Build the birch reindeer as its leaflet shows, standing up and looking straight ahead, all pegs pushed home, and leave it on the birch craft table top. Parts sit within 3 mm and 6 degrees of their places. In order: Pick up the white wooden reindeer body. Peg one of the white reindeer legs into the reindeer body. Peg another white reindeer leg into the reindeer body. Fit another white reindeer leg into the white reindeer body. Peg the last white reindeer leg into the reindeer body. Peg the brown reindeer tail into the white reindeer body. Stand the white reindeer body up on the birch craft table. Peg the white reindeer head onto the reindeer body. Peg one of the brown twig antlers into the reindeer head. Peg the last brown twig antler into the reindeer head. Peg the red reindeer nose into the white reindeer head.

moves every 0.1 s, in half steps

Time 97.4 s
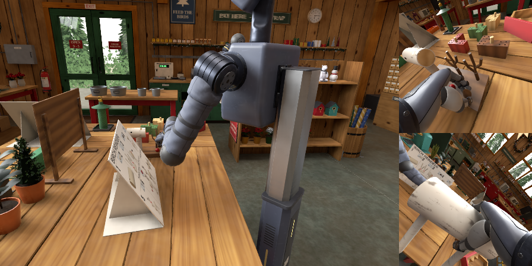C519 R518528563484599501405485472070t517503625i519595626m504582626r487584621l472599605e597542593 L459627553518595525582500443014t515469624i524440626m506438625r490459557l478459551e478587445

L502482499r499499499l500499499
L501472497
Rt501540497r500495500 L501468497
L500478500r500498499
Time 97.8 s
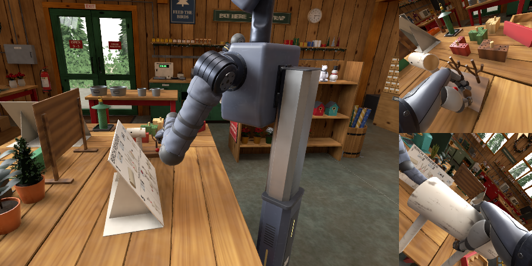C519 R518528563484599501405485472070t517503625i519595626m504582626r487585622l472599605e597542593 L459621553517595525582500443014t515469624i524440626m506438625r490458556l478458551e478587446

Rr500497500l501497501
Rr500503500
L501500497
Rr500501500l500496502 L501496495502500499500
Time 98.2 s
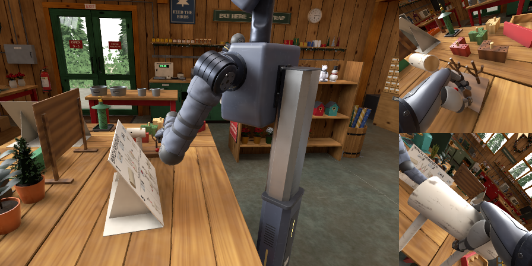C519 R518528563484599501405485472070t519503625i519594626m505582626r487587622l472598606e597542593 L459621553518595525582500443014t515469624i524440626m506438625r490457555l478458551e477586446

Rr500494499 L502482487506498494500
L502464476514496485500
Rt498541497r501500500l501498501 L503456454525492471500
Rr500503500 L505454434535486461500t503481494i497512496m500508497e506510404
